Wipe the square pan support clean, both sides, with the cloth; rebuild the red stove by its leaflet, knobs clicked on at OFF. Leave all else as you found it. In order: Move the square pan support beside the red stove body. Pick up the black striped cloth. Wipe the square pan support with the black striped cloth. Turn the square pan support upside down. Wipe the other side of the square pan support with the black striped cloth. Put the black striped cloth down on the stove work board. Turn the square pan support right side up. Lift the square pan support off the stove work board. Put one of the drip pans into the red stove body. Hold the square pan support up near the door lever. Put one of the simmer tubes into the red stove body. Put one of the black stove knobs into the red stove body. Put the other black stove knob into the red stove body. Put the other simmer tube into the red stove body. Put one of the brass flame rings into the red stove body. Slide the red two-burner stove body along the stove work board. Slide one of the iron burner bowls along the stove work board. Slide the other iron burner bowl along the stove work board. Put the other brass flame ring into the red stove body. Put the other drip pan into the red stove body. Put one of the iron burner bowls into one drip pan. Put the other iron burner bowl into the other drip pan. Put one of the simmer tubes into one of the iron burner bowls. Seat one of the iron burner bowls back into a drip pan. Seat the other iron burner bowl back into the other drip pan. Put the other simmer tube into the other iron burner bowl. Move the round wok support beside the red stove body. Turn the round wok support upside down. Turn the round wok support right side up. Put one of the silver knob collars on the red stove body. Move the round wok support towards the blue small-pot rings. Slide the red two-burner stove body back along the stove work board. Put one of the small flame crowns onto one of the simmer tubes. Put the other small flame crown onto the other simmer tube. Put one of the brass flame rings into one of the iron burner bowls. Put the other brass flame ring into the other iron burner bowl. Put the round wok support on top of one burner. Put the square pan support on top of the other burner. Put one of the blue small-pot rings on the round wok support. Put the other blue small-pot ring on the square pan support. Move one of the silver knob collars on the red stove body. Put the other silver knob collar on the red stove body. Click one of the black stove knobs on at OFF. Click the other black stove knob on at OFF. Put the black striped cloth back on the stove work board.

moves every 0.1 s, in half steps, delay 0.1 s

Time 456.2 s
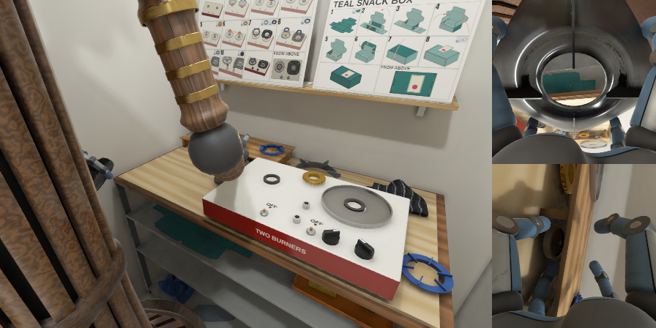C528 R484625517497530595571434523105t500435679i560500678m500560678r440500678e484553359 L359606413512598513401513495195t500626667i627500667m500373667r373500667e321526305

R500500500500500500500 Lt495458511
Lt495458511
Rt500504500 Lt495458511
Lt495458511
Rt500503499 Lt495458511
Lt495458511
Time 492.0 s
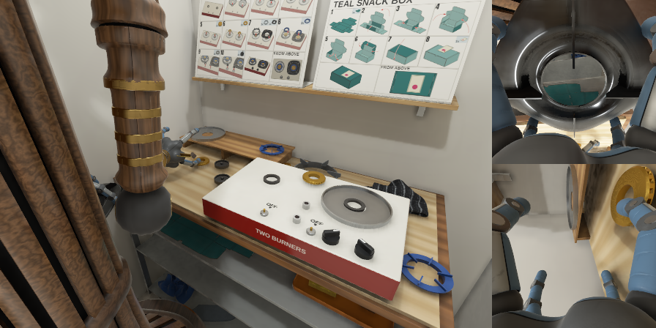C528 R424617509517516597429570501180t500400679i599500679m500600679r400500679e447580347 L359631413512598513401513495195t500626667i627500667m500373667r373500667e321551305

Lt495458511
Lt495458511
Ri510506496 Lt495458511
Ri510506496 Lt495458511
Lt495458511
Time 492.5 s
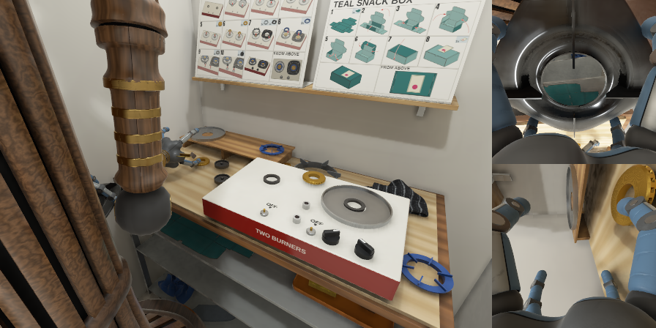C528 R424617509517516597429571501180t500400679i600500679m500600679r400500679e447580346 L359631413512598513401513495195t500626667i627500667m500373667r373500667e321551305

Lt495458511
Lt495458511
Ri510506497 Lt495458511m501566512
Lt495458511
Lt495458511
Lt495458511
Ri510507498 Lt495458511
Lt495458511
Lt495458511
Ri509507497 Lt495458511
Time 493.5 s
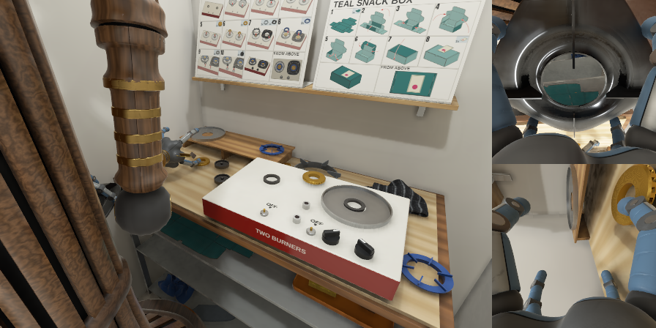C528 R424616509517516597429571501180t500400679i600500679m500600679r400500679e447580346 L358631413512598513401513495195t500626667i627500667m500373667r373500667e321551305

Lt495458511
Lt495458511
Lt495458511
Lt495458511
Lt495458511
Lt495458511
Lt495458511
Lt495458511
Ri509508496 Lt495458511
Lt495458511
Lt495458511
Lt495458511
R499502498 Lt495458511
R499496498 Lt495458511
R500490500 Lt495458511
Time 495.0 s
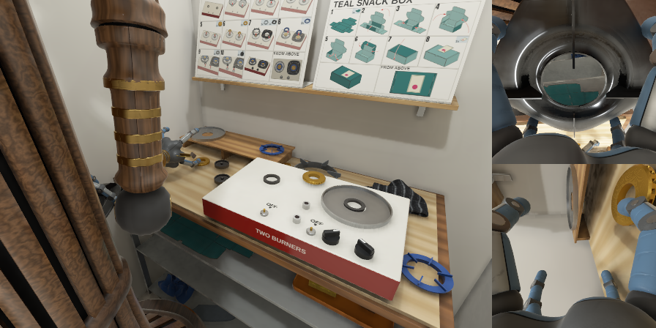C528 R424616509517516597429571501180t500400679i600500678m500600679r400500679e447580346 L359631413512598513401513495195t500626667i627500667m500373667r373500667e321551305

R500480504502504504500 Lt495458511
R502472513503508501500t500495500i512503498m500506500r494500500 Lt495458511
R505468522506514499500t500491500i514502499m500510500r490500500 Lt495458511
R507468530508520498500t500492500i504495502 Lt495458511
R507472539512524496500i495494503 Lt495458511
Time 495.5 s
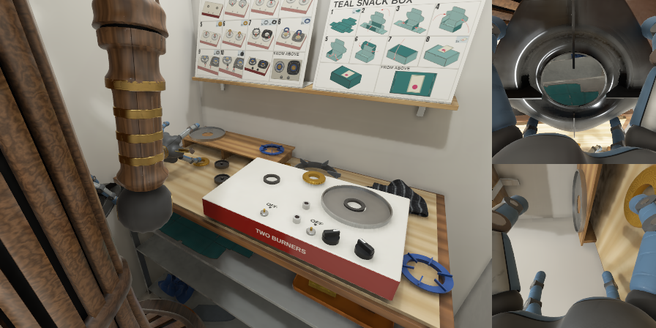C528 R425611512523514596429571506192t500394679i616507675m500606679r394500679e447580350 L359631413512598513401513495195t500626667i627500667m500373667r373500667e321551305

R509474545512526494500i492494503 Lt495458511
R508474547512528494500 Lt495458511
R508472547511528495500 Lt495458511
R510472546511528495500 Lt495458511
R510474542512526496500 Lt495458511
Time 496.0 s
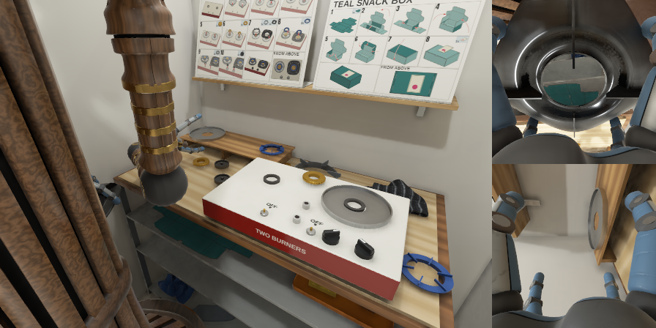C528 R428603524546502589438572531195t500390679i611500678m500610679r390500679e450581375 L359631413512598513401512495195t500626667i627500667m500373667r373500667e321551305

R507478537510522497500 Lt495458511
R506482529505518497500 Lt495458511
R505486518504512498500 Lt495458511
R502492508502506499500 Lt495458511
Lt495458511
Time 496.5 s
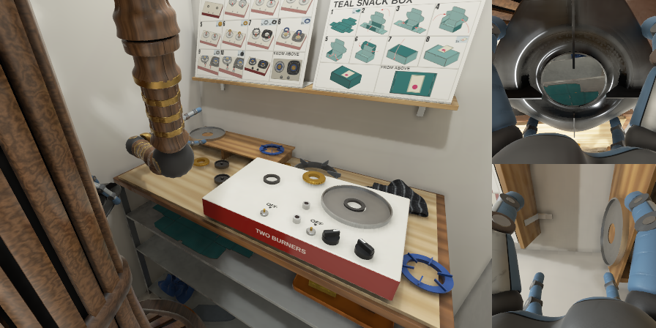C528 R430598533562493578448570548195t500390679i610500678m500610679r390500679e449577398 L358631413512598513401513495195t500626667i627500667m500373667r373500667e321551305

Lt495458511
Lt495458511
Lt495458511
R502502499e505504506 L502502499t495458511
R501516497e505516506 L502514499t495458511e500520500
R504532498e502532504 L501532497t495458511e500534500
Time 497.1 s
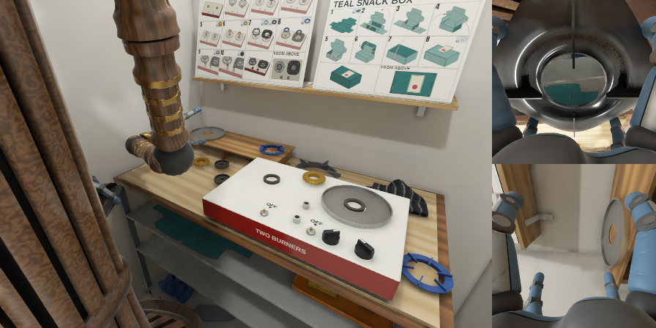C528 R430598533562493578448571548195t500390679i610500678m500610679r390500679e449577399 L359631413512598513401513495195t500626667i627500667m500373667r373500667e321551305

R501544497e497540504 L501544497t495458511e500542500
R502548499e498540505 L501548497t495458511e498542501
R502544499e498538505 L501542497t495458511e498542501
R501536497e498540501 L501534497t495458511e500540500
R501522497e501538497 L502520499t495458511e502536499
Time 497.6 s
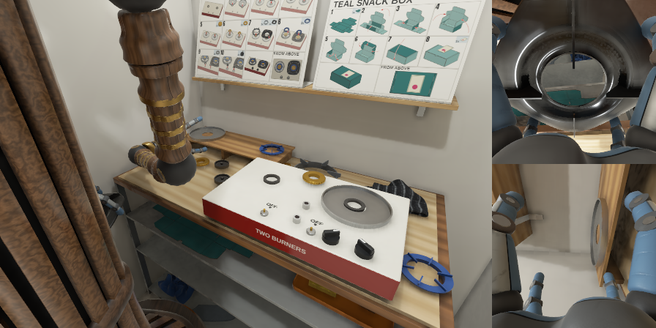C528 R430609533562493578448571548195t500390679i610500678m500610679r390500679e449587400 L359643413512598513401513495195t500626667i627500667m500373667r373500667e321561305

Re499520498 Lt495458511
Lt495458511
R501498497 Lt495458511
Lt495458511
L499498498t495458511
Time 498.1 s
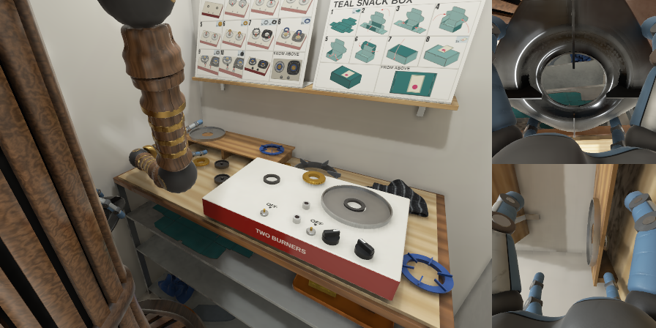C528 R430612533562493578448571548195t500390679i610500678m500610679r390500679e450591400 L359646413512598513401513495195t500626667i627500667m500373667r373500667e321566305

R503500501 Lt495458511
R507500505502502499500 Lt495458511
R514500513 Lt495458511
R520502521 Lt495458511
R525504528502502499500 Lt495458511
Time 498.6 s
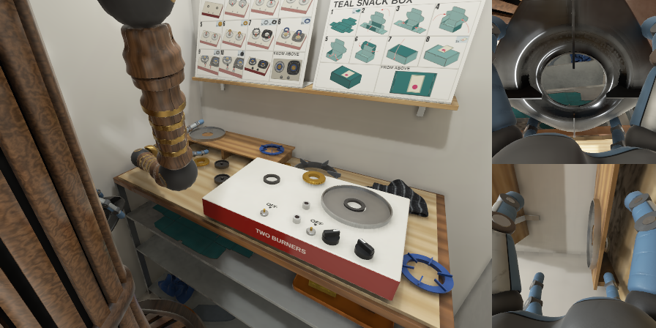C528 R432612535563492577449570549195t500390679i610500678m500610679r390500679e450591402 L358646413512598513401513495195t500626667i627500667m500373667r373500667e321566305

R526502529504502498500 Lt495458511
R526502529 Lt495458511
R525504528502500499500 Lt495458511
R525502528502502499500 Lt495458511
R523502527501502497500 Lt495458511
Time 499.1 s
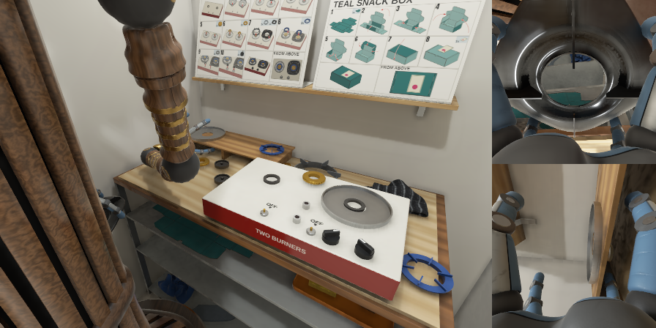C528 R439614544564489576451570552195t500390679i610500678m500610679r390500679e450588408 L359646413512598513401513495195t500626667i627500667m500373667r373500667e321566305

R520502526 Lt495458511
R519504524502502499500 Lt495458511r562499512
R519504524 Lt495458511
R518504522502500499500 Lt495458511
R517502520502500499500 Lt495458511
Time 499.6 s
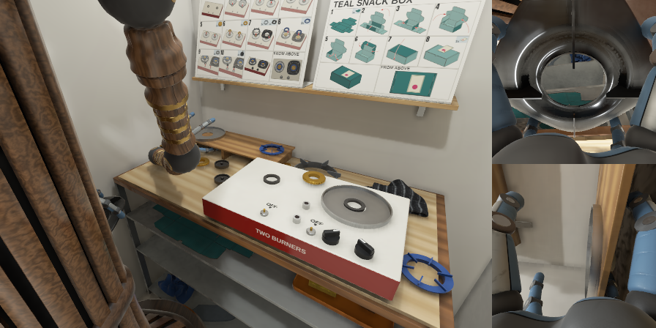C528 R444615551565487575453570554195t500390679i610500678m500610679r390500679e450585416 L359646413512598513401513495195t500626667i627500667m500373667r373500667e321566305

R515502517 Lt495458511
R514502513 Lt495458511
R513500512 Lt495458511
R509500509 Lt495458511
R507500505 Lt495458511
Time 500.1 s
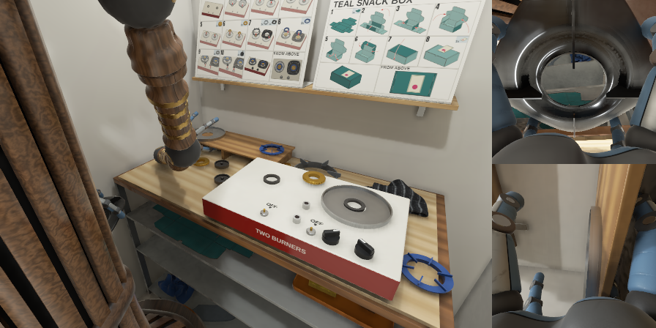C528 R448616556565486575453570554195t500390679i610500678m500610679r390500679e450582421 L359646413512598513401513495195t500626667i627500667m500373667r373500667e321565305

R507500505 Lt495458511
R507498505 Lt495458511
R505496504 Lt495458511
Lt495458511
R503498501 Lt495458511
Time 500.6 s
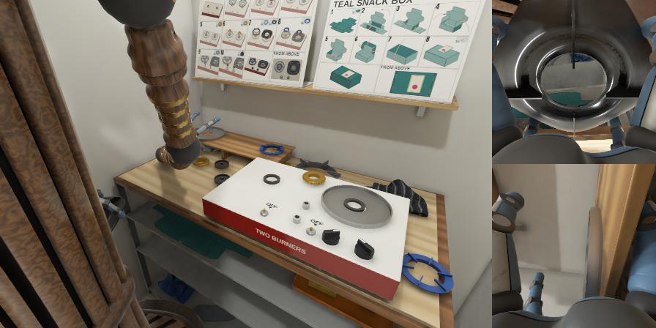C528 R449616558565486575453570554195t500390679i610500678m500610679r390500679e450581423 L359646413512598513401513495195t500626667i627500667m500373667r373500667e321565305

Lt495458511
Lt495458511
Lt495459511
Lt495459511
Lt495458511
Lt495458511
R502500499 Lt495458511
R503502501 Lt495459511
R502502499 Lt495459511
R501502497 Lt495458511
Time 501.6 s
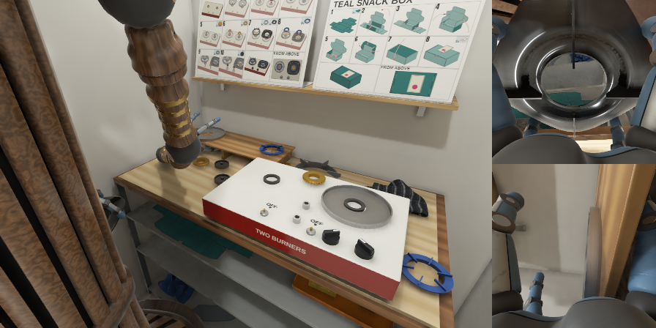C528 R450616558565486575453570554195t500390679i610500678m500609679r390500679e449581424 L359646413512598513401513495195t500626667i627500667m500373667r373500667e321565305

R501502497 Lt495458511
Rm501502499 Lt495458511
Lt495459511
Rm502503499 Lt495459511
Lt495458511
Lt495458511
R501500497m502504499 Lt495458511
R500500496 Lt495459511
R499500494m503504498 Lt495459511
R498500492m503504498 Lt495458511
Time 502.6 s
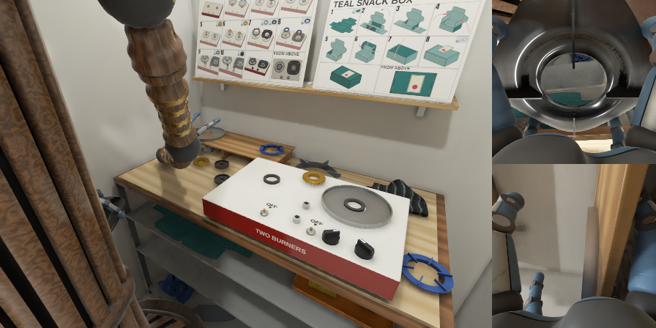C528 R450617558565486575453569554195t500390679i610500678m499608680r390500679e449580424 L359646413512598513401513495195t500626667i627500667m500373667r373500667e321566305

R495500489m503505498 Lt495458511
R494500488m503505498 Lt495458511
R493498486497500499500 Lt495459511
R491496482m501502499 Lt495459511
R490496480498500501500m499499500 Lt495458511
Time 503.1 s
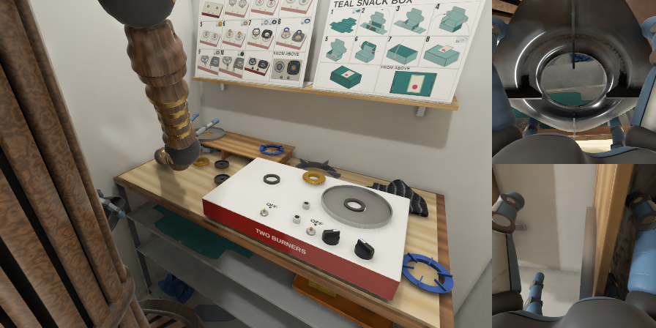C528 R448617556565486575453570554195t500390679i610500678m502612678r390500679e449582421 L359646413512598513401513495195t500626667i627500667m500373667r373500667e321566305

R489498479m498498501 Lt495458511
R490498476498500501500 Lt495458511
R486498473497500504500m499499501 Lt495459511
R485496472497498504500 Lt495459511
R488496472497498504500m500499500 Lt495458511
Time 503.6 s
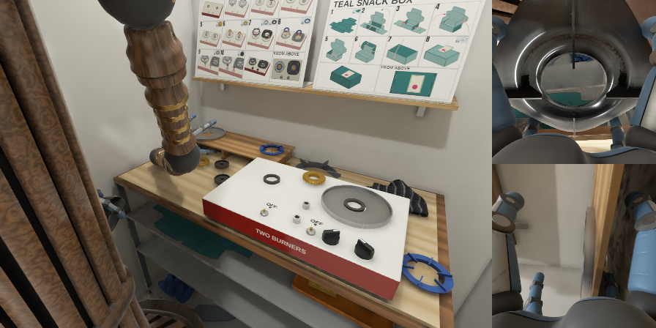C528 R445617550565489575452570552195t500390679i610500678m500611679r390500679e450585415 L359646413512598513401513495195t500626667i627500667m500373667r373500667e321566305

R492498475 Lt495458511
R493496481498500501500 Lt495458511
R494498488498500501500 Lt495459511
R498498492 Lt495459511
Lt495458511
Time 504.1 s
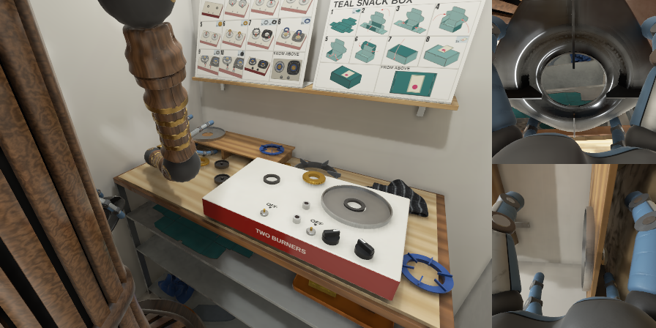C528 R442617545564493576449571549195t500390679i610500678m500610679r390500679e451588409 L359646413512598513401513495195t500626667i627500667m500373667r373500667e321566305

Lt495458511
Lt495459511
Lt495459511
Lt495458511
R501498502 Lt495458511
R505496509502500499500 Lt495459511
R509496513504500498500 Lt495459511
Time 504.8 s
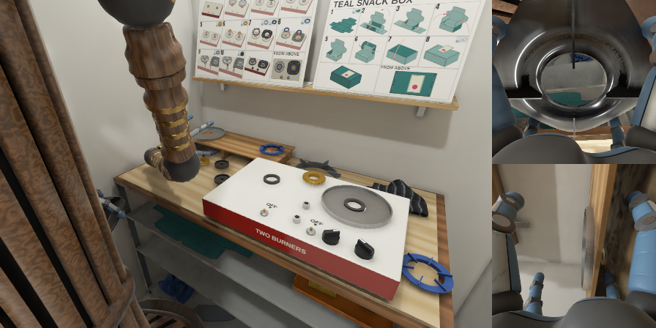C528 R442617545564492576450571550195t500390679i610500678m500610679r390500679e451588409 L359646413512598513401513495195t500626667i627500667m500373667r373500667e321566305

R512494519504500498500 Lt495458511
R514494522504502495500 Lt495458511
R514494522504502495500 Lt495459511
R514494522504500498500 Lt495459511
R514498522502500499500 Lt495458511
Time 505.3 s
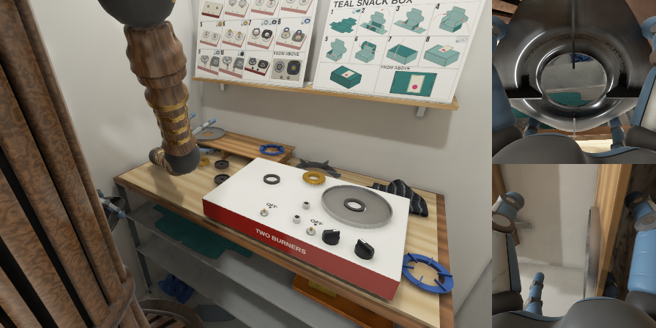C528 R445615551565487575452570553195t500390679i610500678m500610679r390500679e450585415 L359646413512598513401513495195t500626667i627500667m500373667r373500667e321566305

R514498522502500499500 Lt495458511
R513500520 Lt495459511
R513500516502500499500 Lt495459511
R511498512 Lt495458511
R506498508 Lt495458511
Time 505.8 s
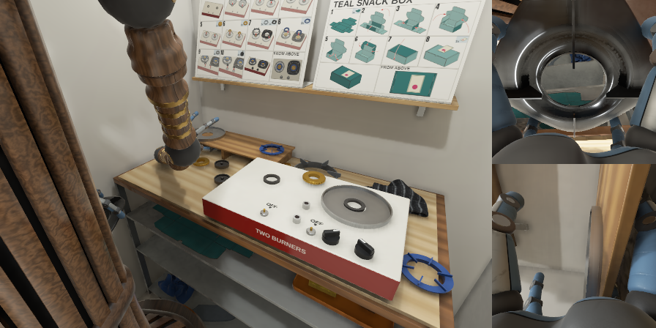C528 R448616556565485575453570554195t500390679i610500678m500610679r390500679e450582422 L359646413512598513401513495195t500626667i627500667m500373667r373500667e321566305

R505498504 Lt495459511
Lt495459511
Lt495459511
Lt495458511
Lt495458511
R502498499 Lt495459511
Lt495459511
